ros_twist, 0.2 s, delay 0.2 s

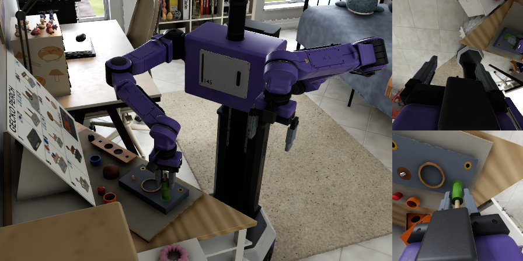R 545 8 104, 0 0 -100, -30 96 0, 31. L 492 310 367, -3 0 -100, -1 -100 0, 94. Base. Camera 1390 582 1006, -72 -40 -56, -51 86 3

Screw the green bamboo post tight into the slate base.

right_twist: {linear: {x: 0.000, y: 0.000, z: 0.000}, angular: {x: 0.01, y: -0.01, z: -1.39}}
right_gripper: {position: 0.013}
left_twist: {linear: {x: 0.000, y: 0.000, z: 0.000}, angular: {x: 0.00, y: 0.00, z: 0.00}}
left_gripper: {position: 0.094}
cmd_vel: {linear: {x: 0.000, y: 0.000}, angular: {z: 0.00}}
